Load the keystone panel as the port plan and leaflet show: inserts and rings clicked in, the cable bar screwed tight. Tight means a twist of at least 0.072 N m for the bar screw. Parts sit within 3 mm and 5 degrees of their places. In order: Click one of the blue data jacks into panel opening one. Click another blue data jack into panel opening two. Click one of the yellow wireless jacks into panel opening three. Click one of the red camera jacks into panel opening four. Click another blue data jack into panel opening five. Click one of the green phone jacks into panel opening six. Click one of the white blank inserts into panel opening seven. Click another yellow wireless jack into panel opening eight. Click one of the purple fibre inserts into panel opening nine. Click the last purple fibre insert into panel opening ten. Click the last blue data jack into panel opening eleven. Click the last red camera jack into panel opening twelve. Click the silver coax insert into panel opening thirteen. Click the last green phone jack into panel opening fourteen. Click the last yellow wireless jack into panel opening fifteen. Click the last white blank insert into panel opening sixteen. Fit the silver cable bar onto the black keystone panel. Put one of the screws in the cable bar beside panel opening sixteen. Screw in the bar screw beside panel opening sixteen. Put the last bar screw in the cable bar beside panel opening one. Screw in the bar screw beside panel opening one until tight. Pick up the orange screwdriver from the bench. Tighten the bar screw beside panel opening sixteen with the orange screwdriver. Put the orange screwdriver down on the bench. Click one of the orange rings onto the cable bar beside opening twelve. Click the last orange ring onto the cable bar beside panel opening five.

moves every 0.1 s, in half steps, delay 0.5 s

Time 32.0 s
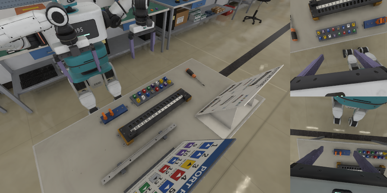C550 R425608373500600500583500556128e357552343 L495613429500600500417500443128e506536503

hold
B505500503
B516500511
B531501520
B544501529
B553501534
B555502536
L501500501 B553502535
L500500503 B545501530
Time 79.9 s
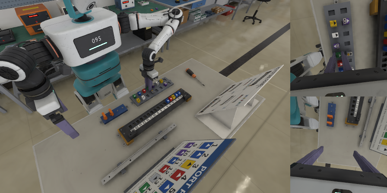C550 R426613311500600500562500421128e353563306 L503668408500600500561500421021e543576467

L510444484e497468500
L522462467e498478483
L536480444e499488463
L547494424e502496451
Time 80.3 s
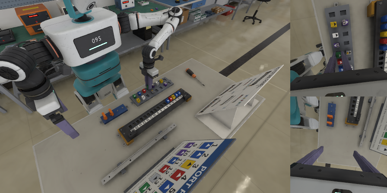C550 R426613311500600500562500421128e353563306 L503662408500600499561500421021e543574468

L553500415e499500442
L555502414e497500439
L555500414
L552500417
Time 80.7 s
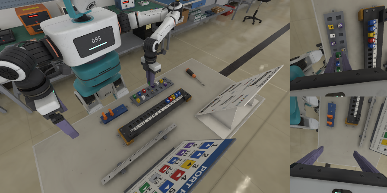C550 R426613311500600500562500421128e353563306 L506652404500600500561500421021e542568468

L542508433
L531516451
L519524473
L508530491
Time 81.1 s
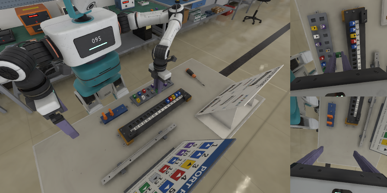C550 R426613311500600500562500421128e353563306 L518651384499600501561501421021e542567455

L501522499
hold
hold
L500510500500498500500
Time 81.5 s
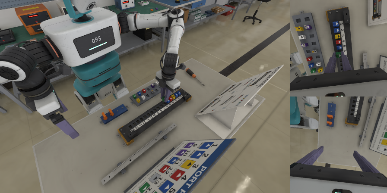C550 R426613311500600500562500421128e353563306 L527653371500600500561500421021e540570444

L500520500
L500524500
L500522500
L500526500
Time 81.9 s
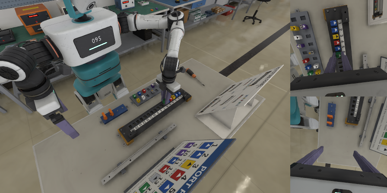C550 R426613311500600500562500421128e353563306 L527657370500600500561500421021e540572442

L500530500
L500526500
L500520500
L500510500
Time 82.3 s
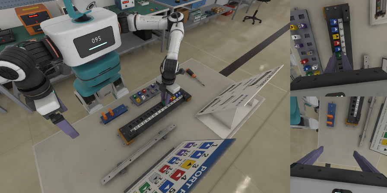C550 R426613311500600500562500421128e353563306 L527660370500600500562500422021e540573442

L500498500
L500496500
hold
L500494500
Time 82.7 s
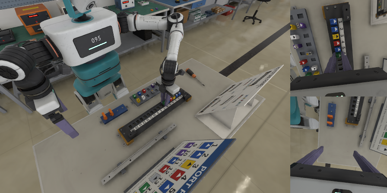C550 R425613311500600500562500421128e353563306 L527661370500600500562499422021e540574442

hold
L500500500
hold
hold
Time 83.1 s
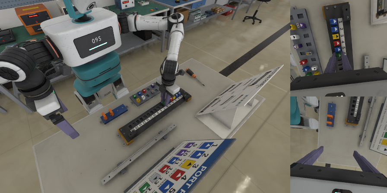C550 R426613311500600500562500421128e353563306 L527661370500600500562500422021e540574442

hold
L500500500500500500511
hold
hold
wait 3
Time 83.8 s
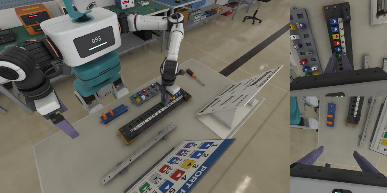C550 R426613311500600500562500421128e353563306 L527661370500600500562500421021e540574442

L500498500
L500482500
L500464503
L499454514
L495454528
L491470553
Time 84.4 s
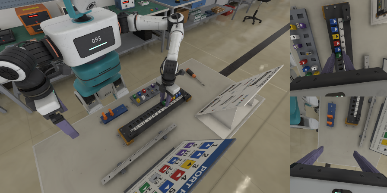C550 R426613311500600500562500421128e353563306 L527661370500600500562500422032e540574442

L488488577
L486498593
L484500600
L484500600
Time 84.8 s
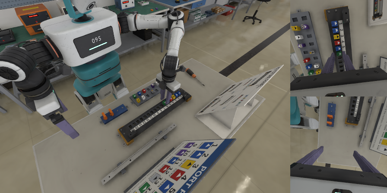C550 R426613311500600500562500421128e353563306 L527656371500600500562500421032e541571444

L484502600e490502594
L487502597
L487502591
L489518572
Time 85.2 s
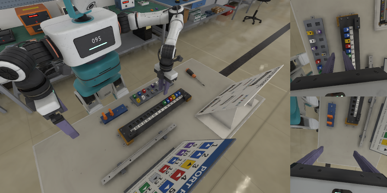C550 R426613311500600500562500421128e353563306 L524650387500600499562499422032e542569459

L491536548
L497542524
L499538508
L501526501
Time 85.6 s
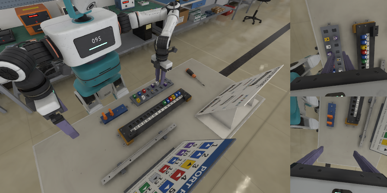C550 R426613311500600500562500421128e353563306 L521650406500600499562499421032e540571481

L500510500
hold
hold
L500518500
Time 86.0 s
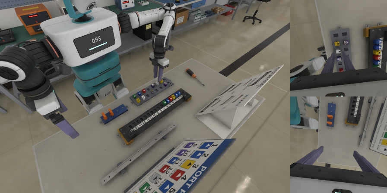C550 R426613311500600500562500421128e353563306 L519657420500600499562499421032e537575492

L500534500500502500500
L500536500
L500528500
L500516500
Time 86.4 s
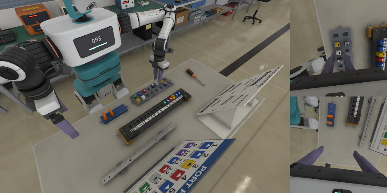C550 R426613311500600500562500421128e353563306 L519660420500600500562500422032e537576492

hold
hold
L500500500500500500468
hold
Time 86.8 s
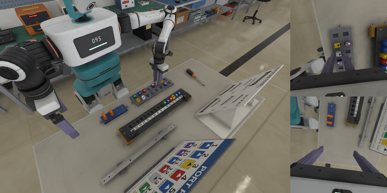C550 R426613311500600500562500421128e353563306 L519666420500600500561500421032e538578490

hold
hold
L500496500
L500484500
L500468500
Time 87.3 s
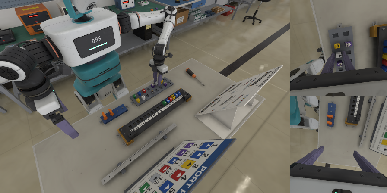C550 R426613311500600500562500421128e353563306 L519668420500600500561500421032e538578490

L499448499e496480504
L502436496e497474505
L501442483
L502460463
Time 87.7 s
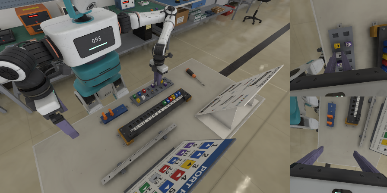C550 R426613311500600500562500421128e353563306 L519667420500600500561500421021e538578490

L502480436
L504494414
L505500403
L505500400
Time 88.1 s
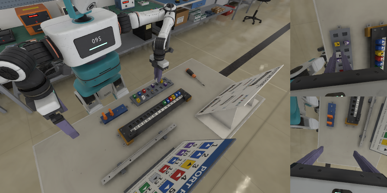C550 R426613311500600500562500421128e353563306 L519657420500600499561499421021e537575492

L506500398e502488402
L506500398
L506498401
L506500407
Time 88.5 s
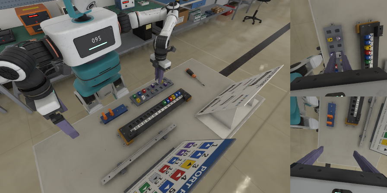C550 R426613311500600500562500421128e353562306 L520651407500600501561501421021e541571477

L505506424
L503514446
L503524470
L502530490
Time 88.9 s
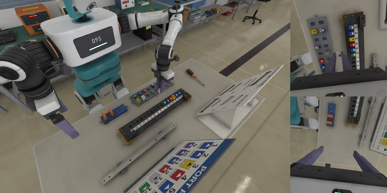C550 R426613311500600500562500421128e353563306 L521651387500600501561501421021e542569455

L501522499
hold
hold
hold
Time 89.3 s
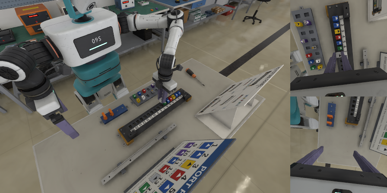C550 R426613311500600500562500421128e353563306 L522653368500600501561501421021e539570439

L500510500
L501518501500498500500
L501522501
L500522500
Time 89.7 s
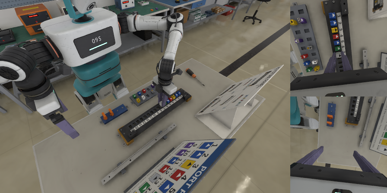C550 R426613311500600500562500421128e353563306 L522657366500600500561500421021e539573438

L500522500
L500524500
hold
hold
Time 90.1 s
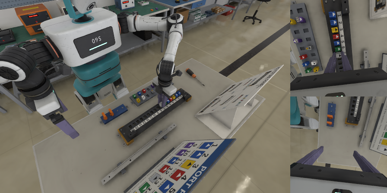C550 R426613311500600500562500421128e353563306 L522659367500600500562500421021e539574438

L500510500
L500498500
L500496500
L500494500
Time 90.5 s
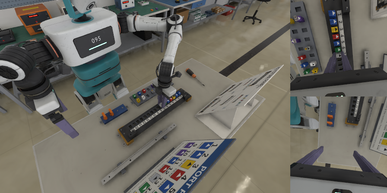C550 R426613311500600500562500421128e353563306 L522661366500600500562500421021e539575437

hold
hold
L500500500
hold
hold
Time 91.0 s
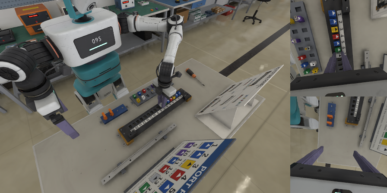C550 R426614311500600500562500421128e353563306 L522661366500600500562500421021e539575437

hold
L500500500500500500511
hold
hold
hold
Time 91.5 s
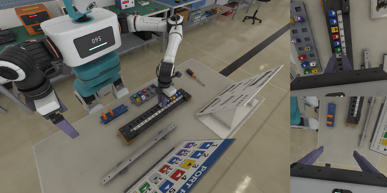C550 R426613311500600500562500421128e353563306 L522661366500600500562500421021e539575437

L500498500
L499480501
L500458503
L502452520
L505458541
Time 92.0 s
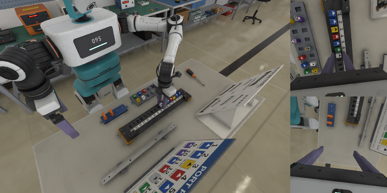C550 R426613311500600500562500421128e353563306 L522661366500600500562500421032e539575437

L506474570
L508490594
L509498607
L510500611
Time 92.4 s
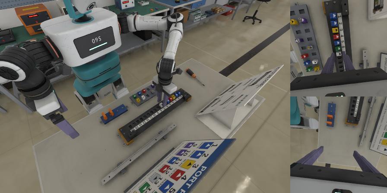C550 R426613311500600500562500421128e353563306 L522655367500600499562499421032e539573438

L510502614
L509502612
L509502610
L510502608
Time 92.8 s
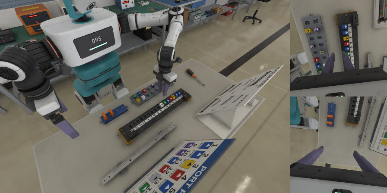C550 R426613311500600500562500421128e353563306 L523650381500600499562499421032e542570453

L509516588
L506532564
L503542537
L502544514
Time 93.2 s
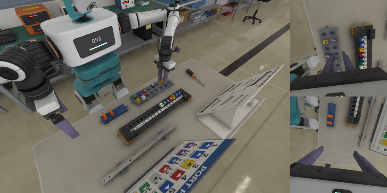C550 R426613311500600500562500421128e353563306 L526650408500600499562499421032e541572479

L500530503
hold
hold
hold
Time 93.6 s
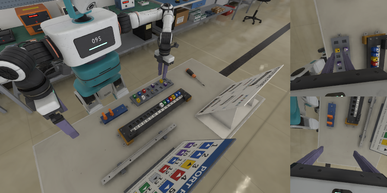C550 R426613311500600500562500421128e353563306 L527655426500600499562499421032e533577500

hold
L500518497500502500500
L500536497e505500488
L500538500e505500490
L500528500
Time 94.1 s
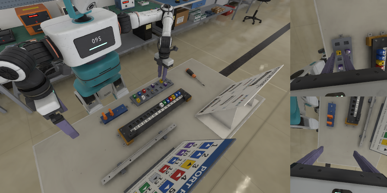C550 R426613311500600500562500421128e353563306 L527660427500600500562500421032e533579500

L500516500
hold
hold
L500498500500500500468
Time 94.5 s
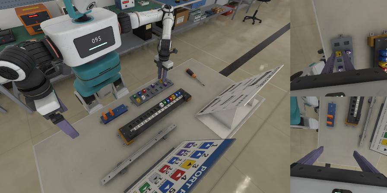C550 R426613311500600500562500421128e353563306 L527665426500600500561500421032e534579499

hold
hold
hold
hold
hold
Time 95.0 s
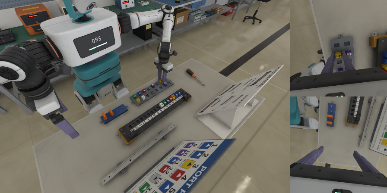C550 R426613311500600500562500421128e353563306 L527668426500600500561500421032e534579498

L500498500
L500486500
L500468500
L499448501
L497436497
L497442484
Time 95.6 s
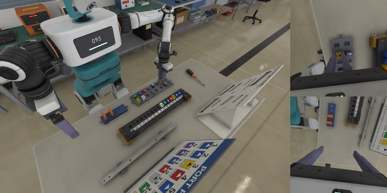C550 R426613311500600500562500421128e353563306 L527668426500600500561500421021e534579498

L495458464
L491478439e530474431
L488494417
L486500406
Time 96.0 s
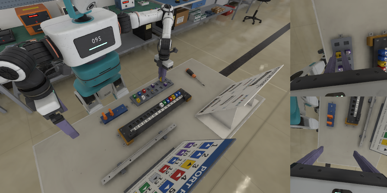C550 R426613311500600500562500421128e353563306 L527663426500600500561500421021e533578500

L485500401
L483500400
L485500398
L483502400e498492398
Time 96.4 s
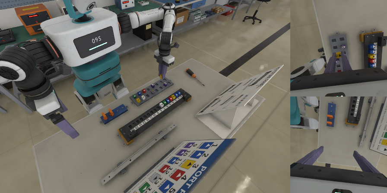C550 R426613311500600500562500421128e353563306 L526651418500600500561500421021e537574492

L485500401e490492402
L486500403
L486500408
L489506427
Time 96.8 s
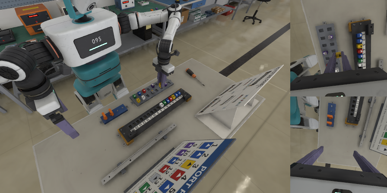C550 R426613311500600500562500421128e353563306 L523651397500600501561501421021e542571468

L493514447
L497524473
L499530490
L501520499
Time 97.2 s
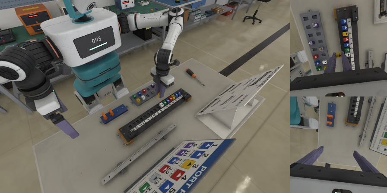C550 R426613311500600500562500421128e353563306 L519651375500600501561501421021e541569445

hold
L500500500
L500500500
L500502500
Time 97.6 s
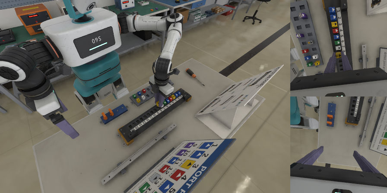C550 R426613311500600500562500421128e353563306 L517653363500600500561501421021e537572434

L500510500
L500518500500498500500
L500522500
L500522500
L500526500
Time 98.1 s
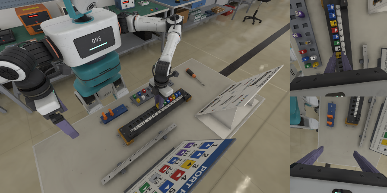C550 R426613311500600500562500421128e353563306 L517657363500600500561500421021e537573433

L500532500
hold
hold
L500510500
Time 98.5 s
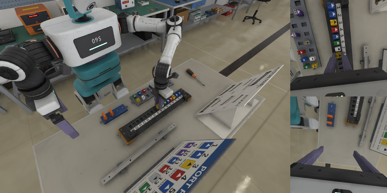C550 R426613311500600500562500421128e353563306 L517660363500600500562500422021e537575433

L500498500
L500496500
hold
hold
